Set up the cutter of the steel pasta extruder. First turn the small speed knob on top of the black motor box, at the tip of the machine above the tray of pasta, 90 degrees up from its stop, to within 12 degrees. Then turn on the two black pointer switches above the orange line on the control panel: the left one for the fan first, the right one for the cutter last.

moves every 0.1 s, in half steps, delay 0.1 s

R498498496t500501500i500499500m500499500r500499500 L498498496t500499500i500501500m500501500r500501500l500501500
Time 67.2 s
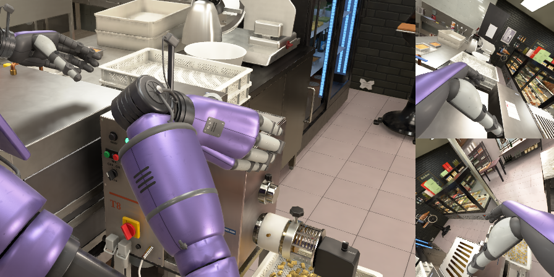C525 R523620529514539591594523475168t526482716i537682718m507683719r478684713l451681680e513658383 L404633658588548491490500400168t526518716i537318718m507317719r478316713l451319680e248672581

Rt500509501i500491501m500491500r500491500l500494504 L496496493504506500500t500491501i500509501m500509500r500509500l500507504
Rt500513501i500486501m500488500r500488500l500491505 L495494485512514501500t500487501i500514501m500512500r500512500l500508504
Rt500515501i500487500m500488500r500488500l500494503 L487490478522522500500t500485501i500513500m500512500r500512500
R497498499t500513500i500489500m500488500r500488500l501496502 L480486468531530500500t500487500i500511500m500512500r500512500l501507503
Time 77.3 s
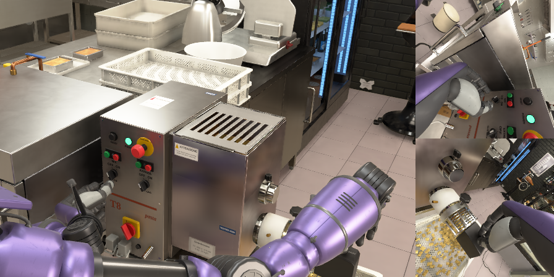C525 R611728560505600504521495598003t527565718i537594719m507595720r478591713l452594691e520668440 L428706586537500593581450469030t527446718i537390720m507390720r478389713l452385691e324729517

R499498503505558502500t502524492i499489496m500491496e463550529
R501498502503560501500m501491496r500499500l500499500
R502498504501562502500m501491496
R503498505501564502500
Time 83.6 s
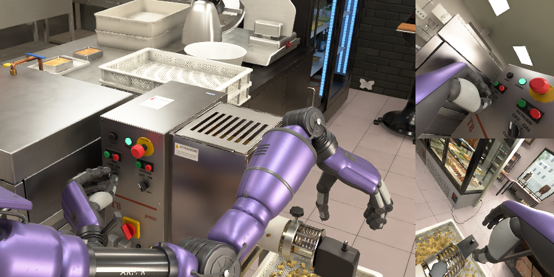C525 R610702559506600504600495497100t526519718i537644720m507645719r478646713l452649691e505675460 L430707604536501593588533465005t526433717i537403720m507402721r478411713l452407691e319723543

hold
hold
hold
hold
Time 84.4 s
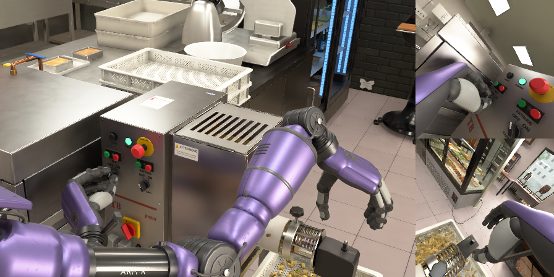C525 R610702559505600504600495497100t526519718i537645720m507645719r478646713l452649691e505674460 L430707604536501593588533465005t526433717i537403720m507402721r478411713l452407691e319723543

hold
hold
hold
hold
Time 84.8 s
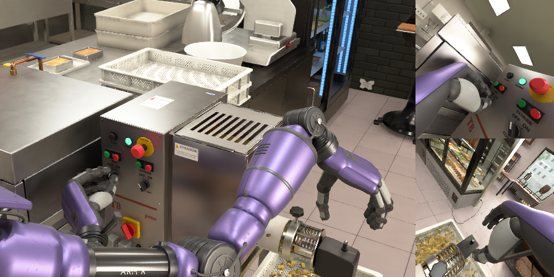C525 R610702559505600504600495497100t526519718i537645720m507645719r478646713l452649691e505674460 L430707604536501593588533465005t526433717i537403720m507402721r478411713l452407691e319723543

hold
hold
hold
hold
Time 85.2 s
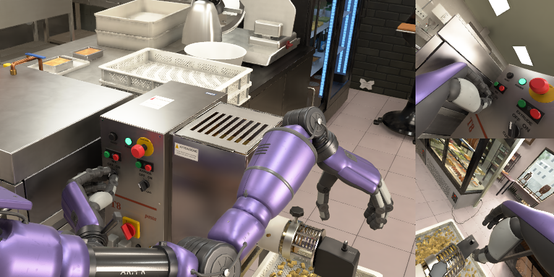C525 R610702559505600504600495497100t526519718i537645720m507645719r478646713l452649691e505674460 L430707604536501593588533465005t526433717i537403720m507402721r478411713l452407691e319723543

hold
hold
hold
hold
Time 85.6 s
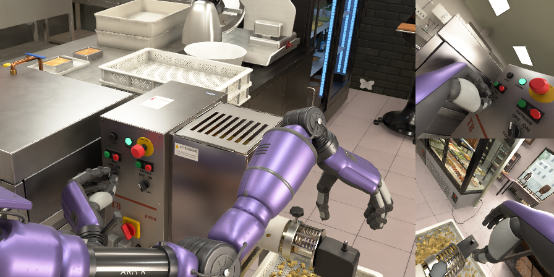C525 R610702559505600504600495497100t526519718i537645720m507645719r478646713l452649691e505674460 L430707604536501593588533465005t526433717i537403720m507402721r478411713l452407691e319723543

hold
hold
hold
hold
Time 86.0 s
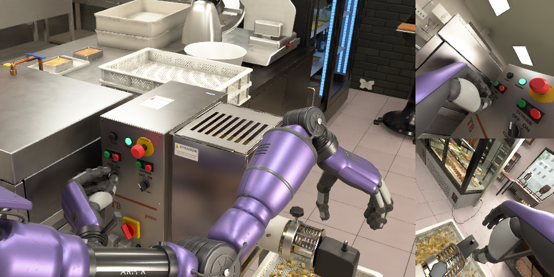C525 R610702559505600504600495497100t526519718i537645720m507645719r478646713l452649691e505674460 L430707604536501593588533465005t526433717i537403720m507402721r478411713l452407691e319723543

hold
hold
hold
hold
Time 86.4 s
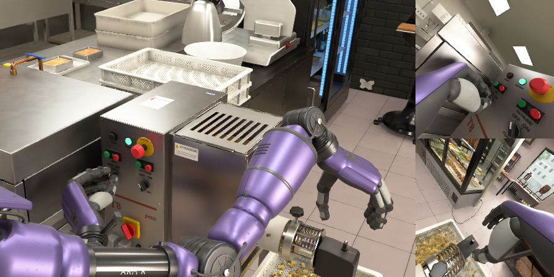C525 R610702559505600504600495497100t526519718i537644720m507645719r478646713l452649691e505674460 L430707604536501593588533465005t526433717i537403720m507402721r478411713l452407691e319723543

hold
hold
hold
hold
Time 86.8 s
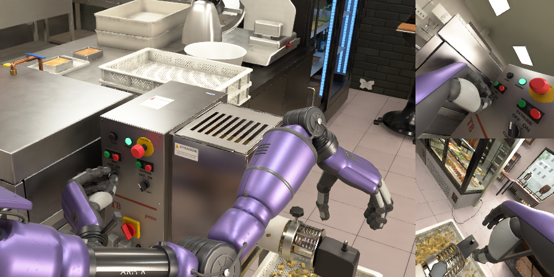C525 R610702559505600504600495497100t526519718i537645720m507645719r478646713l452649691e505674460 L430707604536501593588533465005t526433717i537403720m507402721r478411713l452407691e319723543

hold
hold
hold
hold
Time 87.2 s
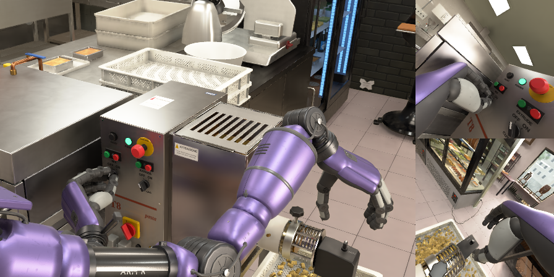C525 R610702559505600504600495497100t526519718i537645720m507645719r478646713l452649691e505674460 L430707604536501593588533465005t526433717i537403720m507402721r478411713l452407691e319723543

hold
hold
hold
hold
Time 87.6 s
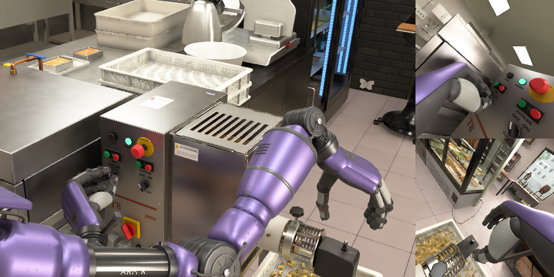C525 R610702559505600504600495497100t526519718i537645720m507645719r478646713l452649691e505674460 L430707604536501593588533465005t526433717i537403720m507402721r478411713l452407691e319723543

hold
hold
hold
hold
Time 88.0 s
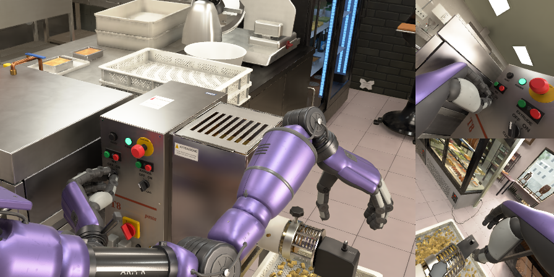C525 R610702559505600504600495497100t526519718i537645720m507645719r478646713l452649691e505674460 L430707604536501593588533465005t526433717i537403720m507402721r478411713l452407691e319723543

hold
hold
hold
hold
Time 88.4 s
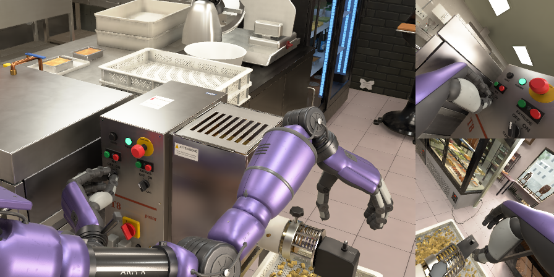C525 R610702559505600504600495497100t526519718i537645720m507645719r478646713l452649691e505674460 L430707604536501593588533465005t526433717i537403720m507402721r478411713l452407691e319723543

hold
hold
Le505502488
Le502514468
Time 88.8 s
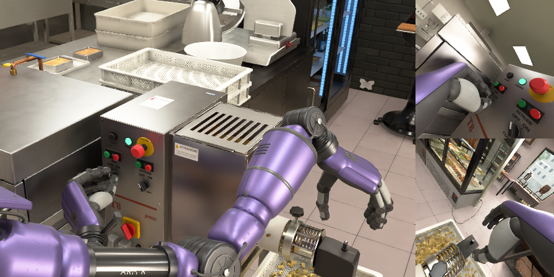C525 R610702559505600504600495497100t526519718i537645720m507645719r478646713l452649691e505674460 L430707604536501593588533465005t526433717i537403720m507402721r478411713l452407691e319723543

Le501520453
Le503520447
Le504520445
L498498496502500499500e506518444
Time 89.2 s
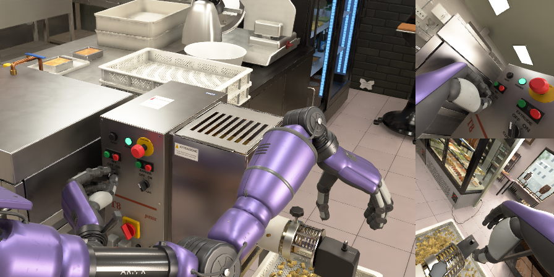C525 R610702559505600504600495497100t526519718i537644720m507645719r478646713l452649691e505674460 L430706604536502593588533465005t526433717i537403720m507402721r478411713l452407691e317729531

Le507514443
Le511510441
Le512504456
hold
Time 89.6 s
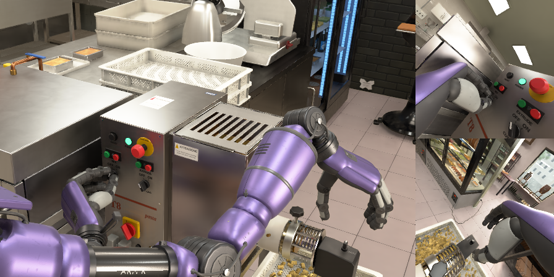C525 R610702559505600504600495497100t526519718i537645720m507645719r478646713l452649691e505674460 L430706604537502593587533465005t526433717i537403720m507402721r478411713l452407691e317732521

hold
hold
hold
hold
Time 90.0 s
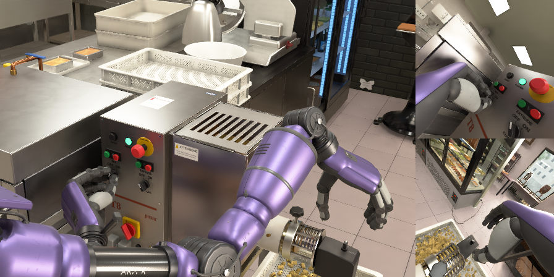C525 R610702559505600504600495497100t526519718i537645720m507645719r478646713l452649691e505674460 L430707604536501593588533465005t526433717i537403720m507402721r478411713l452407691e317732518

L498498496
hold
hold
hold
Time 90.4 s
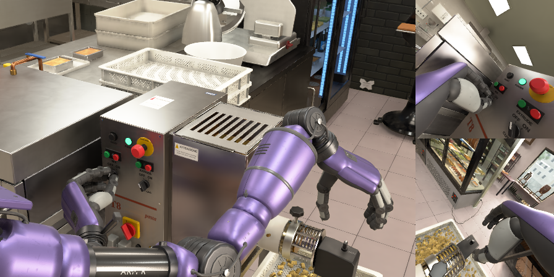C525 R610702559505600504600495497100t526519718i537645720m507645719r478646713l452649691e505674460 L430707604536501593588533465005t526433717i537403720m507402721r478411713l452407691e317732518

hold
hold
Lt502477492
hold
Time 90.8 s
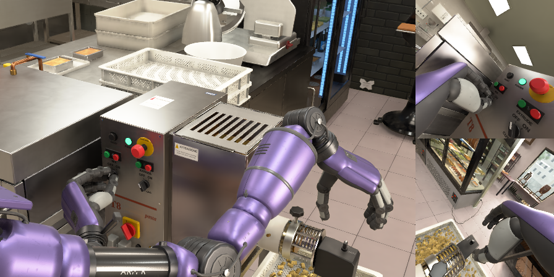C525 R610702559505600504600495497100t526519718i537645720m507645719r478646713l452649691e505674460 L430707604536501593588533465005t526433717i537403720m507402721r478411713l452407691e317732518

hold
hold
hold
hold
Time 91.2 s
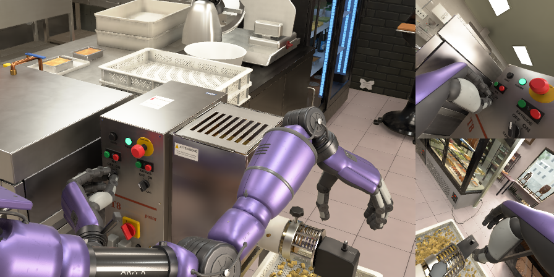C525 R610702559505600504600495497100t526519718i537645720m507645719r478646713l452649691e505674460 L430707604536501593588533465005t526433717i537403720m507402721r478411713l452407691e317732518

hold
hold
hold
hold
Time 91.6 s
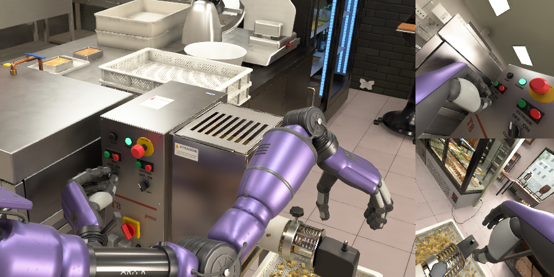C525 R610702559505600504600495497100t526519718i537645720m507645719r478646713l452649691e505674460 L430707604536501593588533465005t526433717i537403720m507402721r478411713l452407691e317732518

hold
hold
hold
hold
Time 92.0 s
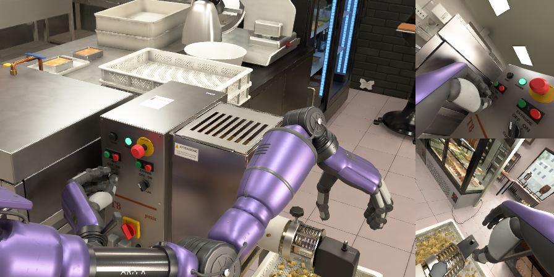C525 R610702559505600504600495497100t526519718i537645720m507645719r478646713l452649691e505674460 L430707604536501593588533465005t526433717i537403720m507402721r478411713l452407691e317732518

hold
hold
hold
hold
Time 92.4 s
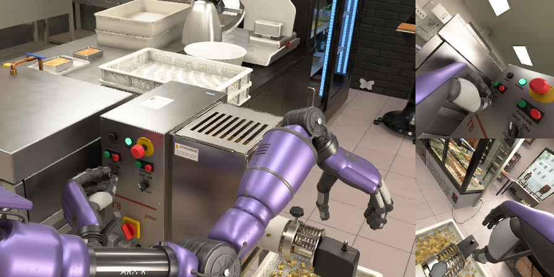C525 R610702559505600504600495497100t526519718i537645720m507645719r478646713l452649691e505674460 L430707604536501593588533465005t526433717i537403720m507402721r478411713l452407691e317732518

hold
hold
hold
hold
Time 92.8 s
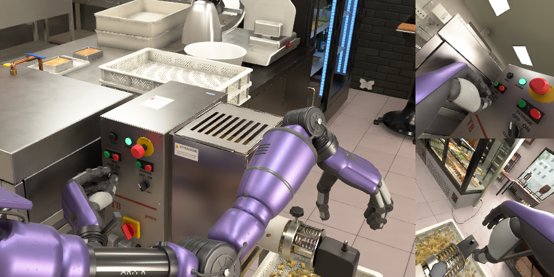C525 R610702559505600504600495497100t526519718i537645720m507645719r478646713l452649691e505674460 L430707604536501593588533465005t526433717i537403720m507402721r478411713l452407691e317732518

hold
hold
hold
hold
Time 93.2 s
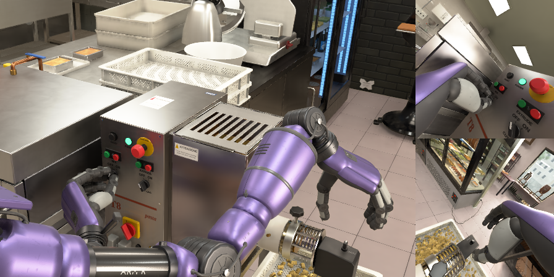C525 R610702559505600504600495497100t526519718i537645720m507645719r478646713l452649691e505674460 L430707604536501593588533465005t526433717i537403720m507402721r478411713l452407691e317732518

hold
hold
hold
hold
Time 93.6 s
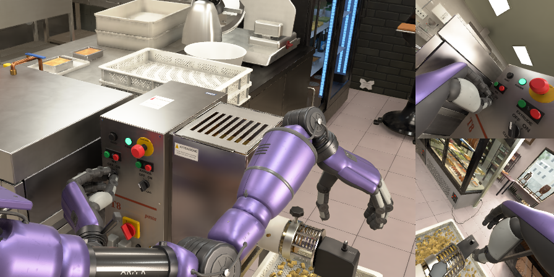C525 R610702559505600504600495497100t526519718i537645720m507645719r478646713l452649691e505674460 L430707604536501593588533465005t526433717i537403720m507402721r478411713l452407691e317732518

hold
hold
hold
hold
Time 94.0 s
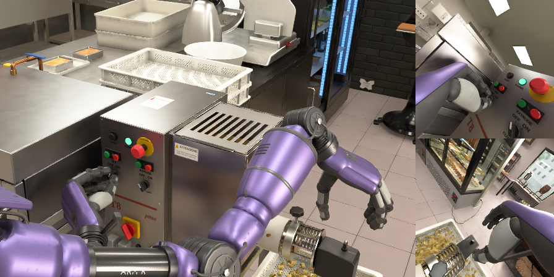C525 R610702559505600504600495497100t526519718i537645720m507645719r478646713l452649691e505674460 L430707604536501593588533465005t526433717i537403720m507402721r478411713l452407691e317732518

hold
hold
hold
hold
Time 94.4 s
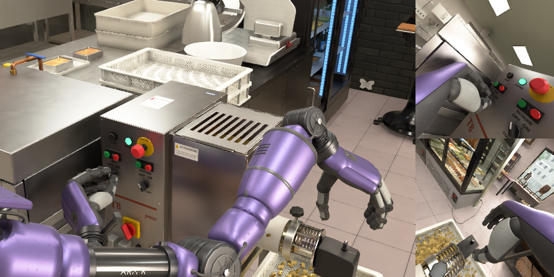C525 R610702559505600504600495497100t526519718i537645720m507645719r478646713l452649691e505674460 L430707604536501593588533465005t526433717i537403720m507402721r478411713l452407691e317732518

hold
hold
hold
hold
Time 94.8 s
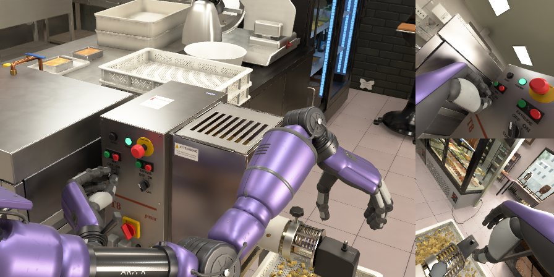C525 R610702559505600504600495497100t526519718i537645720m507645719r478646713l452649691e505674460 L430707604536501593588533465005t526433717i537403720m507402721r478411713l452407691e317732518

hold
hold
hold
hold
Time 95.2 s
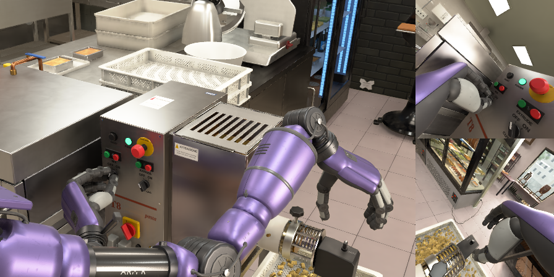C525 R610702559505600504600495497100t526519718i537645720m507645719r478646713l452649691e505674460 L430707604536501593588533465005t526433717i537403720m507402721r478411713l452407691e317732518

hold
hold
hold
L498498496504500513500e502492530
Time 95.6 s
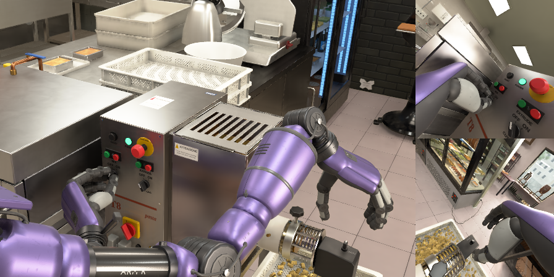C525 R610702559505600504600495497100t526519718i537645720m507645719r478646713l452649691e505674460 L430707604536501593588533465005t526433717i537403720m507402721r478411713l452407691e317732518

L498498496511500526500e492488560
L498498496514502533500e484482581
L498498496513502536500e484478588
L499498498510502529500t501476492m500508496e488480571
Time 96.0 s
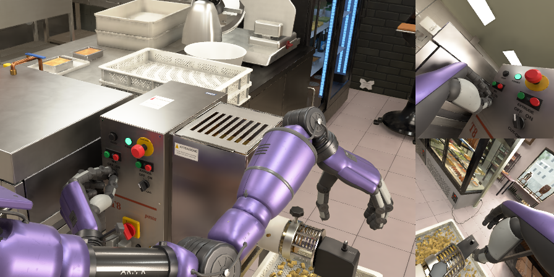C525 R610702559505600504600495497100t526519718i537645720m507645719r478646713l452649691e505674460 L430707603536501593579553469005t527433717i537403721m507403721r478411713l452407691e314731529

L499498498507502519500t500482494i499513495m500505497e495484545
L499498498504500512500t499494498i500505498m500501499
Lt499501500i500501500m500498501r500499500l500499500
Lt499502500i500499500m500496501r500497500l500497500
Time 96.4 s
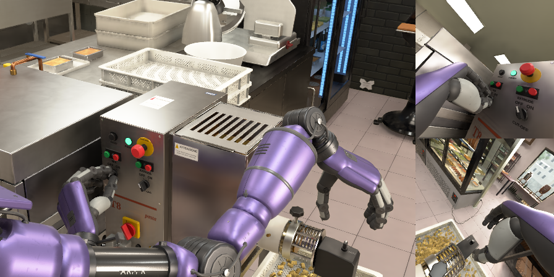C525 R610702559505600504600495497100t526519718i537645720m507645719r478646713l452649691e505674460 L430707603536501593572564471006t529434717i538400721m507404720r478411713l452407691e310728540

Lt498503500i500498500m500495501r500496500l500496500
Lt499504500i500497500m500495500r500495500l500495500
Lt499513500i499488499m500488499r501490499l498484500
Lt499510500r501490499l498483500
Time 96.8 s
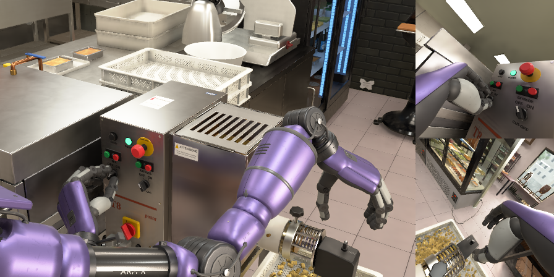C525 R610702559505600504600495497100t526519718i537645720m507645719r478646713l452649691e505674460 L430707604536502593571564471015t527439717i538397721m507398721r478405713l452402691e310728540

Lt499505500i499494499m500494499r500488500l500488500
Li500500499r499490501l501495500
Li500502499
hold
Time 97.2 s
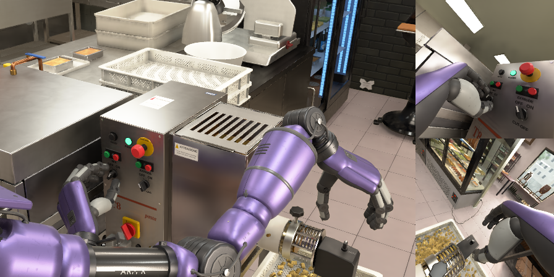C525 R610702559505600504600495497100t526519718i537645720m507645719r478646713l452649691e505674460 L430707604536502593571564471031t526446717i537389719m507390720r478391713l452386691e310728540

hold
hold
hold
hold
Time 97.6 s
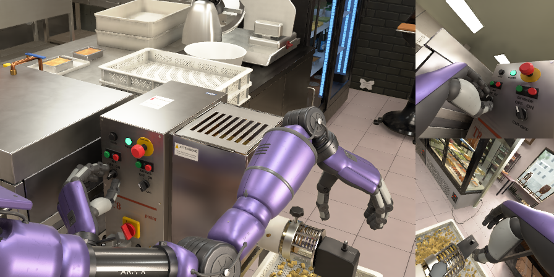C525 R610702559505600504600495497100t526519718i537645720m507645719r478646713l452649691e505674460 L430707604536502593571564471030t526446717i537390719m507390720r478389713l452386691e310728540

hold
hold
hold
hold
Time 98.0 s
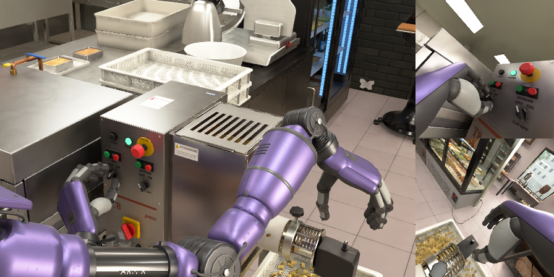C525 R610702559505600504600495497100t526519718i537645720m507645719r478646713l452649691e505674460 L430707604536502593571564471030t526446717i537390719m507390720r478389713l452386691e310728540

hold
hold
hold
hold
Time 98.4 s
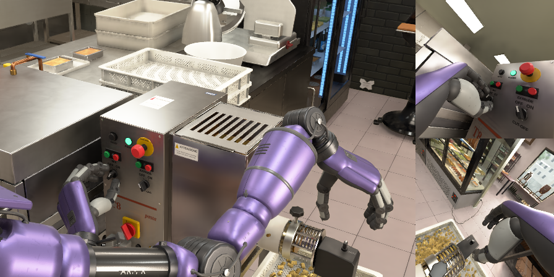C525 R610702559505600504600495497100t526519718i537645720m507645719r478646713l452649691e505674460 L430707604536502593571564471030t526446717i537390719m507390720r478389713l452386691e310728540

hold
hold
hold
hold
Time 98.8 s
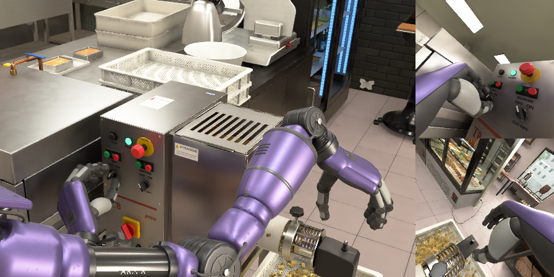C525 R610702559505600504600495497100t526519718i537645720m507645719r478646713l452649691e505674460 L430707604536502593571564471030t526446717i537390719m507390720r478389713l452386691e310728540

hold
hold
hold
hold
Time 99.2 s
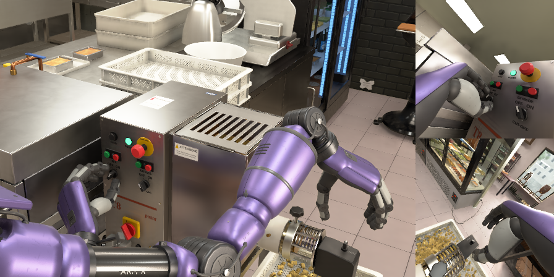C525 R610702559505600504600495497100t526519718i537645720m507645719r478646713l452649691e505674460 L430707604536502593571564471030t526446717i537390719m507390720r478389713l452386691e310728540

hold
hold
hold
hold
